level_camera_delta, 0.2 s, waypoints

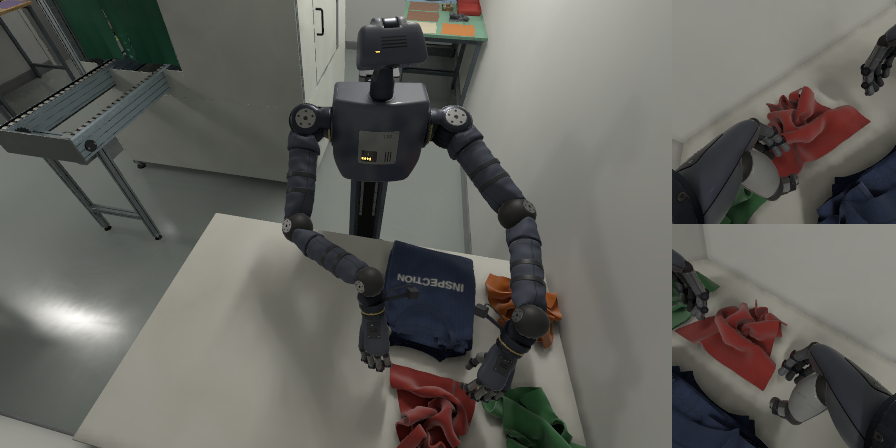R 129 872 307, 27 96 0, -13 4 -99, 34, tips 15 22 124, 21 71 126, 4 71 125, -13 72 121, -28 74 109. L 329 873 248, -22 97 14, 41 -4 91, 35, tips 15 -22 124, 21 -72 125, 4 -72 125, -12 -72 122, -28 -74 109. Base. Camera 1767, -1 75 66, 100 1 0

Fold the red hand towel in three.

R511509486498490511506t500497500i500502500m500502500r500502500l500502500 L506508488494506492505t500503500i500498500m500498500r500498500l500498500 B500500500
